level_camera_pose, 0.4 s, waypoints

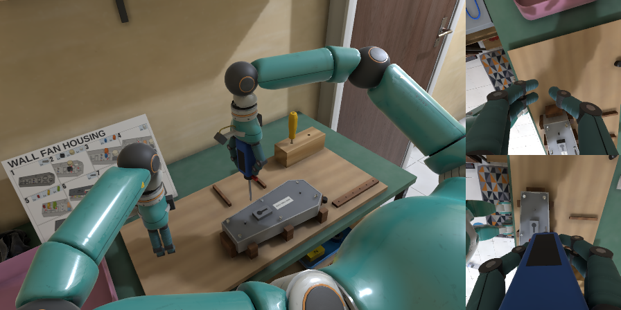R 5 490 596, 3 100 -2, -61 3 79, 36, tips 0 -23 145, 12 30 146, -12 30 146. L -197 561 428, 0 100 0, -25 0 97, 16, tips 0 17 146, 12 -16 147, -12 -15 146. Base. Camera 736, -5 60 80, 100 7 0
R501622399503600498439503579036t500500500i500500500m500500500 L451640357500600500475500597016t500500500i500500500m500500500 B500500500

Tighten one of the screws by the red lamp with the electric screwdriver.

R487623387502600498446502584021t500530486i500483496m500480495 L451640357500600500475500597017m500499500
